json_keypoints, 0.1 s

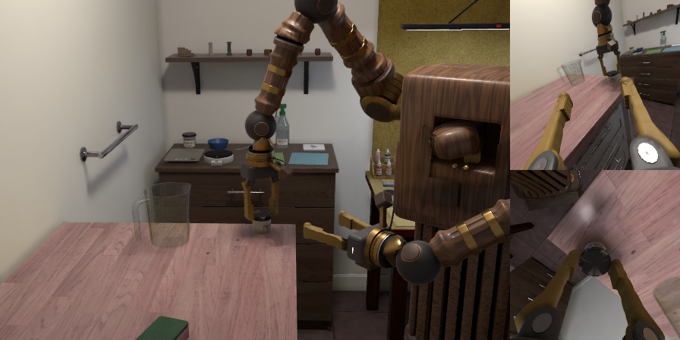R 345 -396 52, 0 0 -100, 92 -39 0, 48. L 469 -133 120, -22 -98 0, -98 22 0, 80. Camera 1353 411 546, -74 -61 -29, -63 78 -1
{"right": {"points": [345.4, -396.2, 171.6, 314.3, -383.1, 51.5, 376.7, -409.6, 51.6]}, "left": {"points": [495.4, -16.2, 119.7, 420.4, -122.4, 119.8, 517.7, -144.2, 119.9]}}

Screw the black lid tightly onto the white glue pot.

{"right": {"points": [345.5, -395.9, 170.7, 318.5, -384.8, 50.7, 372.2, -407.6, 50.7]}, "left": {"points": [495.2, -15.1, 119.8, 420.1, -121.1, 120.0, 517.3, -143.2, 119.9]}}
